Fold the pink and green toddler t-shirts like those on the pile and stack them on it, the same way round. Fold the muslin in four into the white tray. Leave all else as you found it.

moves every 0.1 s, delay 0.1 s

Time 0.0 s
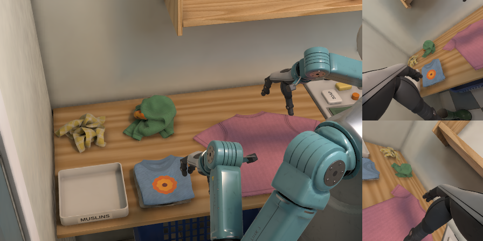C540 R576747566500600500445500584096t515488623i521606624m504606625e658723557 L515757488500600500555500416096t515512623i521394624m504394625e532740403

hold
B502501495
B508504483
B515509466
B522512451
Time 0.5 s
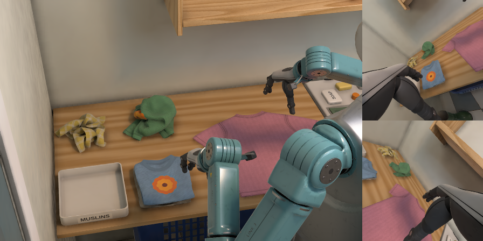C540 R578747569500600500448500586096t515488623i521606624m504606625e659723557 L515756493500600500552500414096t515512623i521394624m504394625e530740406

B528515441
B531516435
B531516434
B528514438
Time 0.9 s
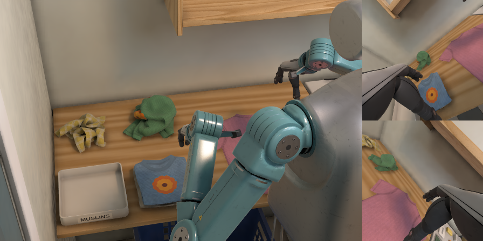C540 R587747582500600500465500594096t515488623i521606624m504606625e664723556 L511757520500600500535500406096t515512623i521394624m504394625e511740429

B524512447
B518510459
B511507474
B504502490
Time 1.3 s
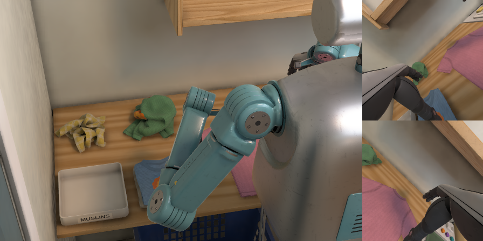C540 R596748592500600500479500598096t515488623i521606624m504606625e669723553 L512757541500600500521500402096t515512623i521394624m504394625e497740454

hold
hold
hold
hold
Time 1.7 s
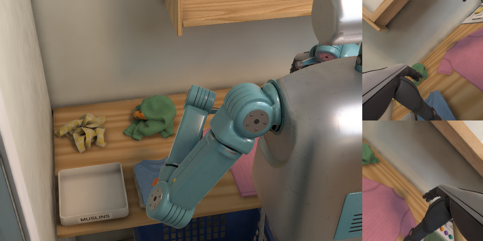C540 R597747592500600500480500598096t515488623i521606624m504606625e670723553 L513756542500600500520500402096t515512623i521394624m504394625e496740456

hold
hold
hold
R500502500e499504499 L500502500
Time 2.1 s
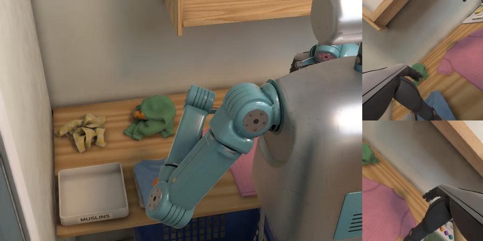C540 R597747592500600500480500598096t515488623i521606624m504606625e670723553 L512757542500600500520500402096t515512623i521394624m504394625e496740456

R500507500e496514496 L500507500e499506500
R500514500e494524494 L500514500e499513500
R500520500e494531494 L500520500e499518500
R499525501e494534494 L500525501e499521499
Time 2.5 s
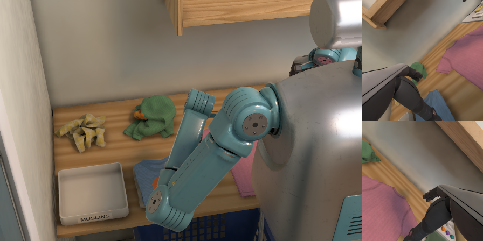C540 R597752592500600500480500598096t515488623i521606624m504606625e669728552 L512761542500600500520500402096t515512623i521394624m504394625e496743456

R500528500e495534494 L499528501e499521498
R500526500e495532495 L499528501499500500500e500521499
R500521500e495528497 L500524501e499521502
R500520500e496526499 L500522501499500500500e499521502
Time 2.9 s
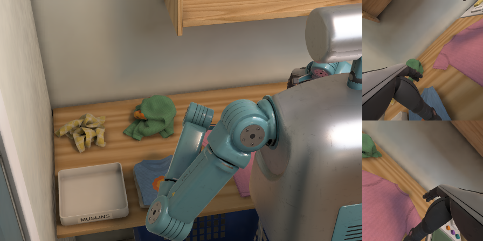C540 R597763592500600500480500598096t515488623i521606624m504606625e667743549 L512773542500600499520499402096t515512623i521394624m504394625e496752456

R500521500e496527499 L500523500499500500500e499521502
R500522500e495528498 L500526500498500499500e500522501
R500521500e495528498 L500526500e500521502
R500521500e495528498 L500525501499500500500e500521502
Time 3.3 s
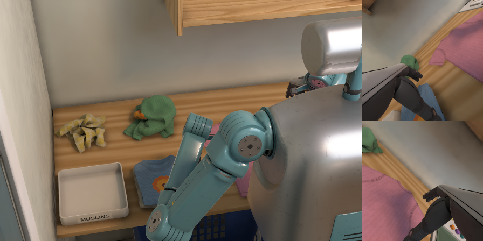C540 R597772592500600500480500598096t515488623i521606624m504606625e665755548 L512783542501600497520497402096t515512623i521394624m504394625e495761456

R500521500e495527499 L500524501499500500500e499521502
R500521500e495528498 L500526501498500500500e500521502
R500520500e493528498 L499525501498500500500e500521502
R500517500e492528498 L500521500e499520503
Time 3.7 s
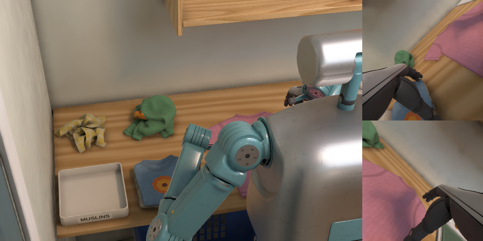C540 R597781592500600500480500598096t515488623i521606624m504606625e663767547 L512794543501600495520495402096t515512623i521394624m504394625e495770457

R500511500e491524499 L500514500499500499500e497517504
Re492515498 Le498509503
hold
Lm499503501
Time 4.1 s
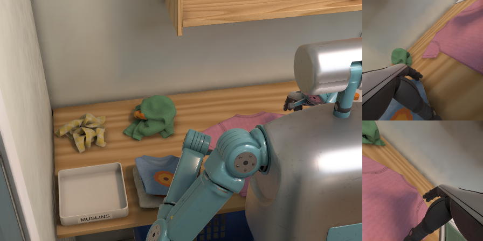C540 R597785592500600500480500598096t515488623i521606624m504606625e660776547 L512798543501600495520495402096t515512623i521394624m505392625e495777458

hold
hold
Lm499504501
hold
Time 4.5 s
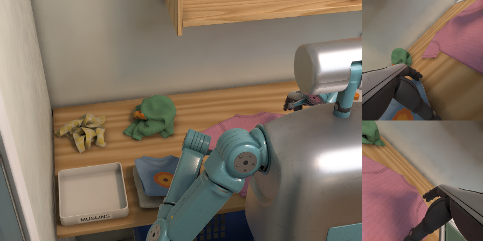C540 R597785592500600500480500598096t515488623i521606624m504606625e659776546 L512798543501600495520495402096t515512623i521394624m504392625e495777458

hold
L500502500
L499501501m499504502
L499499503m499504502
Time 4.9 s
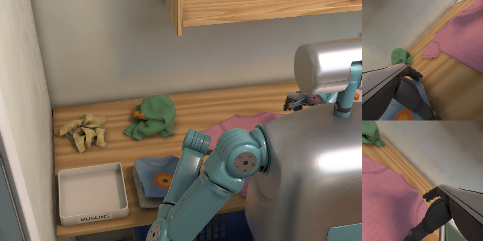C540 R597785592500600500480500598096t515488623i521606624m504606625e659776546 L512798543501600495520495402096t515512623i521394624m504393625e495777458

L499498504
L499497504m500502500
L500495505m501500500
L501493507m501498499
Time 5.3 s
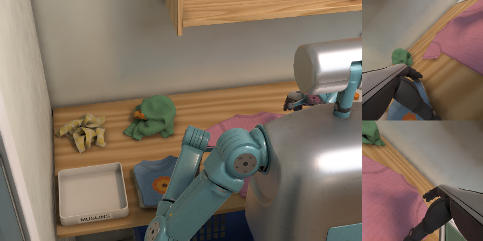C540 R597785592500600500480500598096t515488623i521606624m504606625e659776546 L512797545501600494520494402096t515512623i521394624m503397626e494777461

L502492508m501497499
L502495505
hold
hold
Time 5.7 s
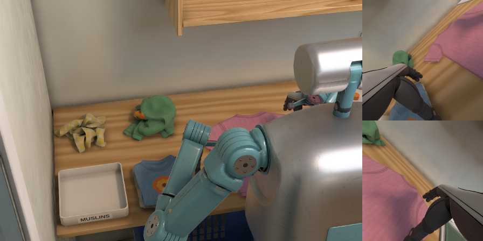C540 R597785592500600500480500598096t515488623i521606624m504606625e659776546 L512794547502600494520493402096t515512623i521394624m504394625e493778466

R501500500500499500500t500501501i500499501m500498500 L501500501500501500500t500499501i500501501m500501500
R502501501500498500500t500507501i500493501m500493500 L503499503501503500500t500493501i500507501m500507500
R503501503500496500500t500511501i500488501m500488500 L507497505502505501500t500488501i500512501m500512500
R504500505500495500500t500515501i500486500m500488500 L510495506502507501500t500487501i500514500m500512500
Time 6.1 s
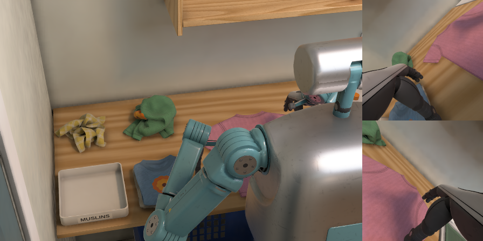C540 R597785592500600500478500598093t515493624i521600625m504601625e660776546 L513794548501600494517494402095t515509624i521400625m504399625e493778467

R506500507500493500500t500513500i500488500m500488500 L513494508502510500500t500490501i500512500m500512500
R507501508500491500500t500512500i500488500m500488500 L516493509503512500500i500512500m500512500
R508502508500489500500t500513500i500488500m500488500 L520494508503514500500t500497498i500512500m500512500
R508502509500488500500t500506500i500495500m500489500 L522496507503515500500t500493499i500505500m500511500
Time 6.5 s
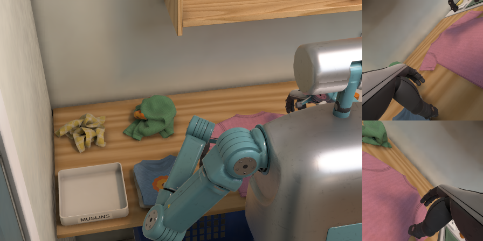C540 R600785595500600500467500594060t515509624i521583625m504585625e664775547 L519791552500600498502498400066t515496625i521417625m504415625e492778471

R508502509500488500500t500504500i500495500m500495500 L523497506502515500500t500490500i500505500m500505500
R508502509500489500500t500503500m500496500 L524498504501515500500t500489500m500503500
R508502508500489500500t500499500i500499500m500499500 L524499503500516500500t500493499i500507499m500503499
R508503508500488501500t500506499i500495499m500496499 L524499503499516499500t500501500i500501500m500501500
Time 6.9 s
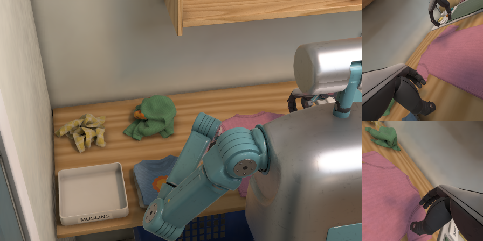C540 R603786599501600500451500587046t515516624i521577625m504577625e670773548 L529790554499600500479500402047t515485625i521424625m504423625e492778476

R508503508500488501500t500502500i500499500m500499500 L525499502500515499500t499500500
R508504508500489500500t500505500i500497500m500498500 L526499502500515500500t500498500
R507503507500489500500t500499500i500502500m500501500 L526499502500516500500t500497500
R508504507500488500500m500501500 L526499502500516500500
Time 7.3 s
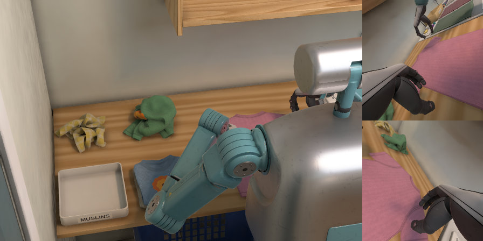C540 R607787602500600500437500577041t515519624i521574625m504575625e676771548 L540789555499600500457500410045t515484624i521424625m504423625e493778483

R508504507500488500500i500502500 L527500501500515499500
R508504507500489500500 L528500501500515499500
R507504506500489500500 L530500501500515500500
R507504505500488500500 L531500500500515500500
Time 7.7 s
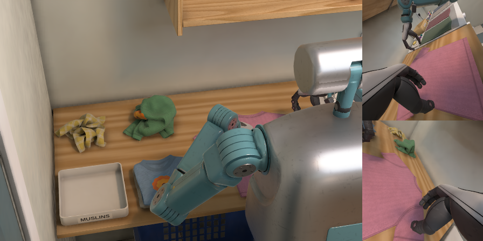C540 R610789605500600500424500565044t515517624i521576625m504576625e679769549 L552789556500600500438500422044t515483624i521424625m504423625e496779491

R507504505500488500500 L534500499500514500500
R507504505500489500500 L536502497500513500500
R507505505500489500500 L538503495500513500500e524506516
R507506505500488500500 L540504493500513499500
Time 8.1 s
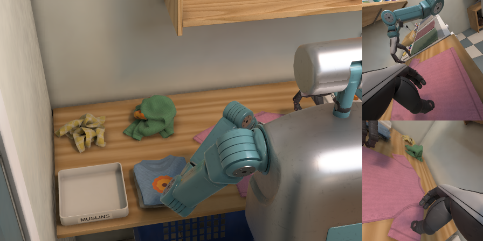C540 R613791608500600500414500551044t515517624i521576625m504576625e682767550 L567790555499600500423499436044t515483624i521424625m504423625e503780499

R507507505500488500500 L542504491500513499500
R506508504500489500500 L542505490500513500500
R506508504500489500500 L542506491500513500500
R507508504500488500500 L542507491499512500500e522499516
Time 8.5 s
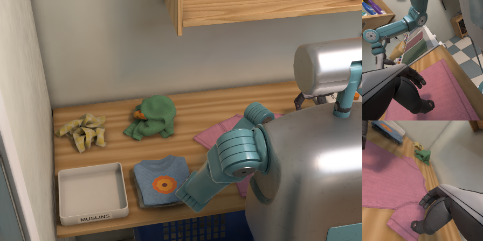C540 R615794609500600500406500535044t515517624i521576625m504576625e683765551 L585792551499600500412499452044t515483624i521424625m504423625e514782506

R507509504500488500500 L541508493500512499500e517495519
R506509504500489500500 L539509494500512499500
R505509503500489500500 L536511496500510499500
R505508502500490500500 L533512497500508500500
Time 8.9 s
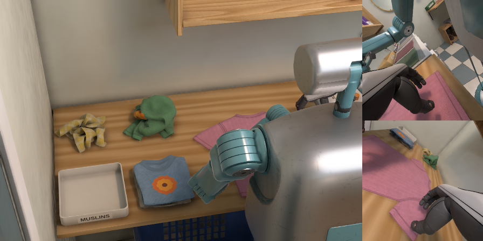C540 R618798611500600500402500519044t515517624i521576625m504576625e682764552 L602796549499600500405499469044t515483624i521424625m504423625e522781513

R504507502500492500500 L527512497500507500500
R503506502500493500500 L521510498500506499500
R502504501500495500500 L513508499500504499500
R501502500 L508504500
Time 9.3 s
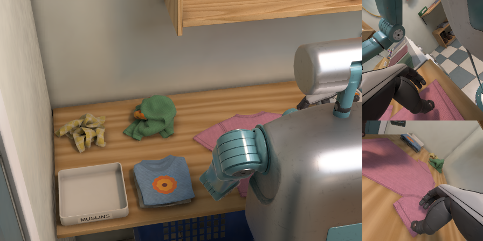C540 R620800612500600500400500507044t515517624i521576625m504576625e681763554 L613800548500600500402500478044t515483624i521424625m504423625e531781515

L504502499
R500501500
hold
hold
R499502501 L499502499
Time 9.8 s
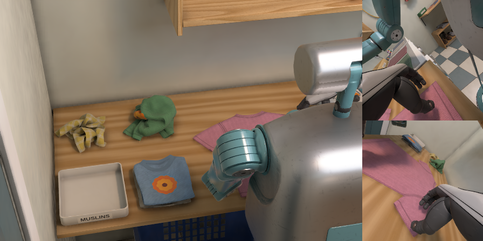C540 R620801612500600500400500506044t515517624i521576625m504576625e681763554 L614801548500600500402500479044t515483624i521424625m504423625e532781515

R498503503500501500500 L499503498500501500500
R498505504500502499500 L499505498
R497506504500503499500 L499506498
R497507504500504500500 L499507497
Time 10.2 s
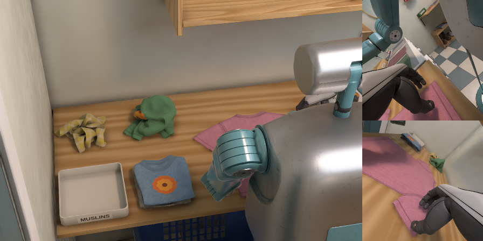C540 R619802613500600500400500507044t515517624i521576625m504576625e680763554 L614802547500600500402500480044t515483624i521424625m504423625e532782515

R498507503500503500500 L499507498
R498508502500503500500 L499507499
R498508502 L500507499
R499507501500501500500 L500506499
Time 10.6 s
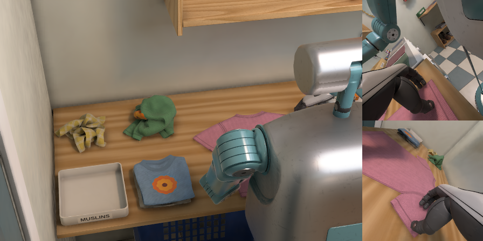C540 R618805614500600500401500512044t515517624i521576625m504576625e678764554 L614805546500600500402500480044t515483624i521424625m504423625e531783513

R500505501500501500500 L500505499
L500503500
hold
hold
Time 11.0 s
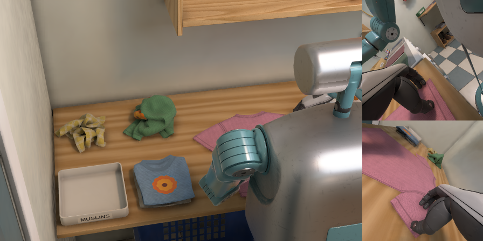C540 R618807615500600500401500513044t515517624i521576625m504576625e678765554 L614807546500600500402500480044t515483624i521424625m504424625e530783512

hold
R499503501t500505500i500496500m500496500 L498503500t500495500i500505500m500505500
R498503501 L497503500
R498503501i500496500m500496500 L497503499i500505500m500505500
R498503500t500504500i500496500m500496500 L497503499t500495500i500505500m500505500
R498503500t500504500i500496500m500496500 L497503500i500505500m500505500
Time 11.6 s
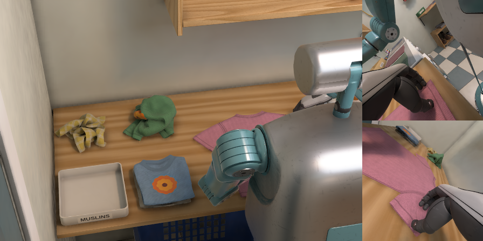C540 R617807615500600500401500513037t515520624i521572625m504572625e677765554 L613807546500600500402500480036t515480624i521429625m504428625e530783512

R497503500i500496500m500496500 L496503500t501495500i500505500m500505500
R497503500t500504500i500496500m500496500 L496503500t501495500i500505500m500505500
R497503500t500504500i500496500m500496500 L496503500t500495500i500505500m500505500
R497503500t500505500i500496500m500496500 L497503499t500495500i500506500m500505500
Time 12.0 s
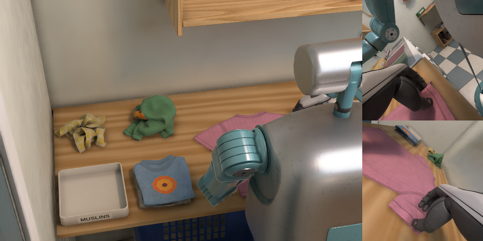C540 R616807615500600500401500514030t515522624i521568625m504567625e676765555 L612807545500600500402500480026t515475624i521435626m504434625e529783512

R497503500t500505500i500496500m500496500 L497503499t500495500i500506500m500505500
R498503500t500505500i500496500m500496500 L497503500t500495500i500506500m500505500
R498504500t500505500i500496500m500496500 L496503500t501495500i500506500m500505500
R498504500t500505500i500496500m500496500 L496503500t501494500i500506500m500505500
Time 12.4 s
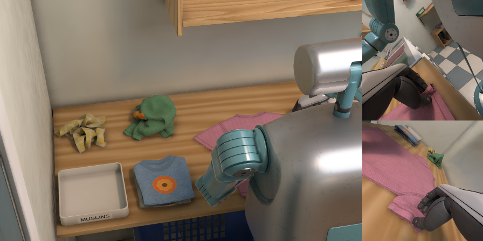C540 R615807615500600500401500514021t515526624i521563625m504562625e675765555 L611807545500600500402500480015t515470625i521442626m504440626e528783511

R497504500t500506500i500496500m500496500 L496503500t500494500i500506500m500505500
R497504500t500506500i500495500m500496500 L497503500t500494500i500507499m500506500
R497504500t500506499i500495500m500496500 L497504500t500493499i500507498m500506499
Rt500507499i500495500m500496500 L497504500t500493499m500506499
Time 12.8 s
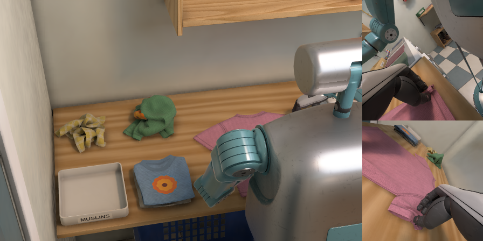C540 R614807615501600500401501514012t515531625i521558625m504558625e675764555 L610807545500600500402500480003t515465625i521448626m504446626e526783511

Ri500495500m500496500 Lt500496499i500504499m500502499
Rt500505500i500494500m500496500 Lt502485495i498512496m500505498
Rt500505500i500494499m500495500 Lt503473488i497520491m500509495
Rt500506500i500494498m500495500 Lt505464482i497526487m501512493
